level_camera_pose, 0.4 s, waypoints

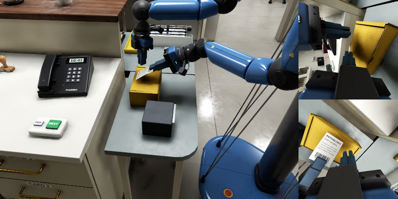R -41 521 862, -3 100 0, -62 -2 79, 5. L 7 515 796, -88 46 12, 46 89 -6, 0. Base. Camera 657, -1 66 75, 100 2 0
R490630466497600500438498579005 L502629449412546512546589494000 B500500500

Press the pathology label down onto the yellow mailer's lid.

R490630465497600500438498579008 L502630450412547512546588494000
